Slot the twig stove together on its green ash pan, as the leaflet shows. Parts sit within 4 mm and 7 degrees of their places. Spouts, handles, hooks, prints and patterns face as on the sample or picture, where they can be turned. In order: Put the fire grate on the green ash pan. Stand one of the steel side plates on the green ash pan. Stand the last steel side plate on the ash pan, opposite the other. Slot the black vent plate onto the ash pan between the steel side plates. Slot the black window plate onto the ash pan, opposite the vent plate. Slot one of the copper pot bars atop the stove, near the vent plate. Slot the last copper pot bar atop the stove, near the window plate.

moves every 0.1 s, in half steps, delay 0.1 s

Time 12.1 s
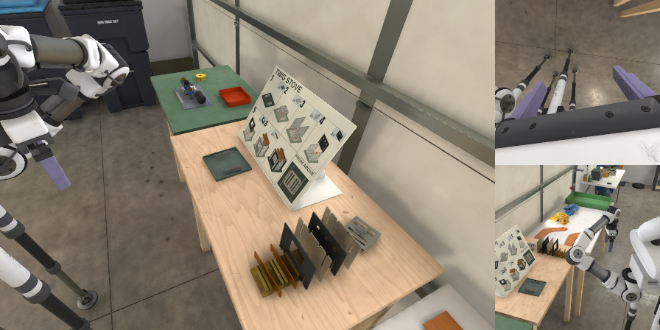C542 R407589345500600500571500430110e406570427

hold
B500499500
B501495500
B503490500
B504485500
B505481500
B506476500
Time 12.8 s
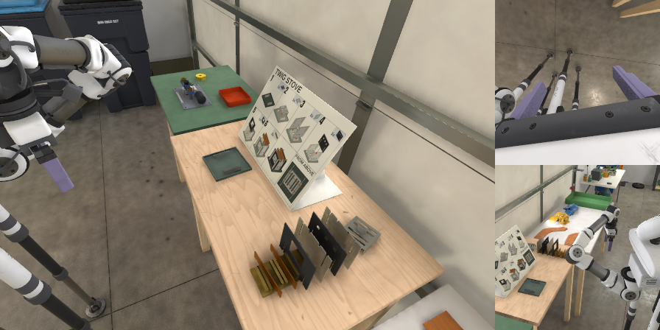C542 R410589343500600500571499430110e409570425

B507472500
B508467500
B509464500
B510461500
B511459499
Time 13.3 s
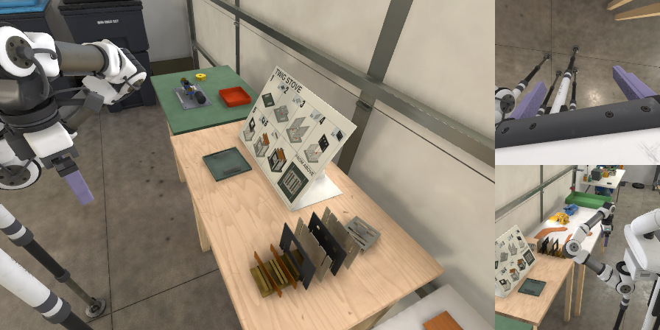C542 R423589335500600500571499430110e422570417

B511456499
B511455500
B512453500
B512453500
B512453500
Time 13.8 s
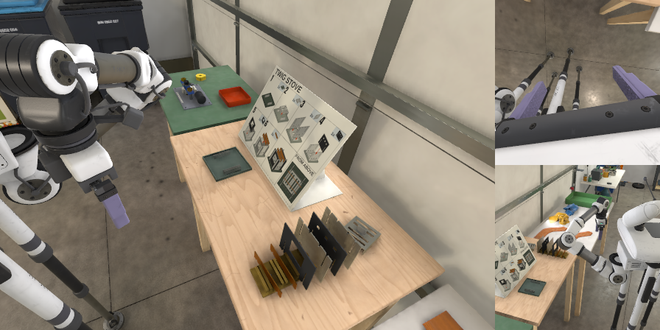C542 R442589323500600500571499430110e442570406

B512454500
B512455500
B511456500
B510458500
B510461499
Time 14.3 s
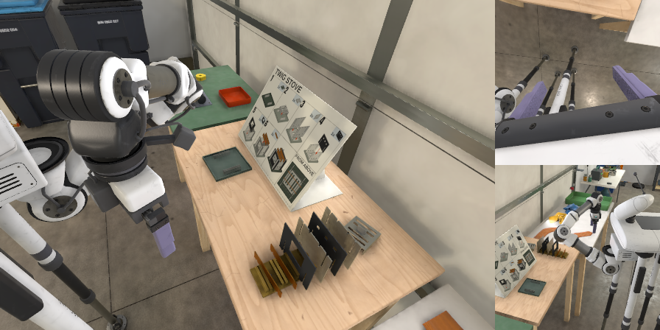C542 R463589311500600500571500430110e462570393

B509464499
B508467500
B507471500
B506476500
B505481500
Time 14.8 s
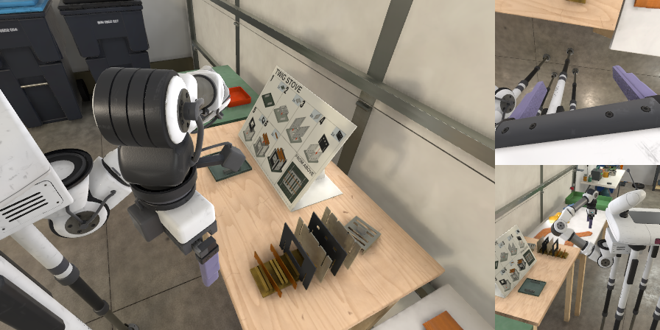C542 R479589301500600500571500429110e478570384

B504485500
B503490500
B501495500
hold
hold
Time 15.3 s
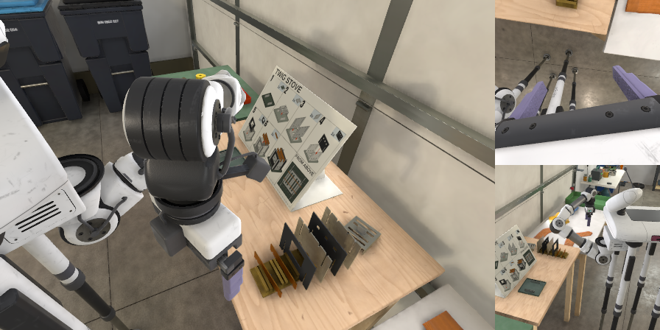C542 R485589298500600500571500429110e484570380

hold
hold
R513494508
R531488520
R558488537
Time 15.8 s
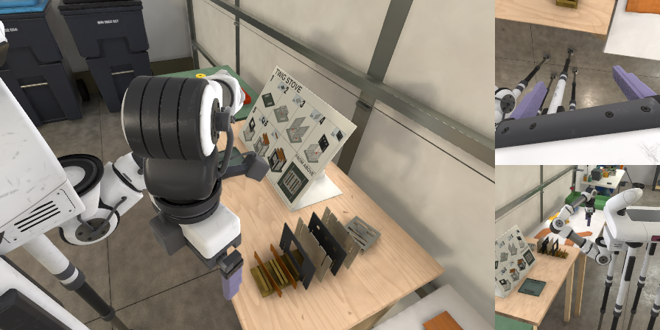C542 R485589298500600500571500429110e484570380

R579492549500502500500e488510528
R595496558e477500533
R600496562500502500500e473492531
R601498563500502500500e479494522
R604500564500504500500e484496516
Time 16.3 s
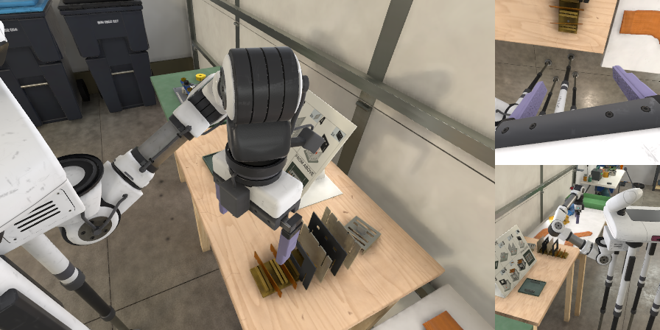C542 R505587310500600499570500429110e481571387

R604504564e493498507
R603506562500502497500e498500501
R603510562500502497500e507504495
R603516562500504497500e513508491
R603524559
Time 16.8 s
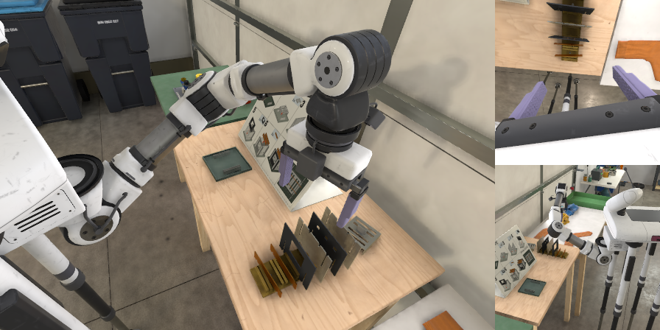C542 R531588326500600499568500427110e479572388

R602530558
R600538559500502500500
R598546558500504500500
R592556555
R587564551500502497500
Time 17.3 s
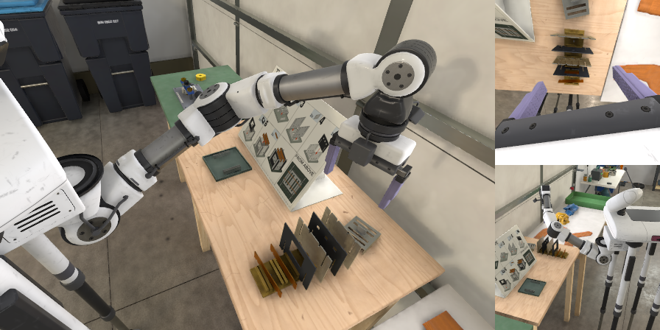C542 R556596342499600499567500425110e486577384

R579576547500502497500
R574586543
R565598537502504499500
R555604530
R542610522
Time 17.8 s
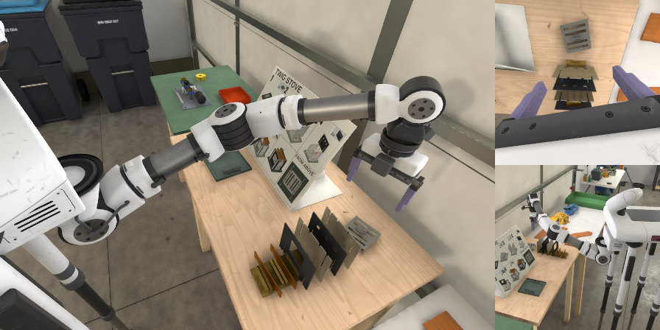C542 R575615354499600500565500424110e493586378

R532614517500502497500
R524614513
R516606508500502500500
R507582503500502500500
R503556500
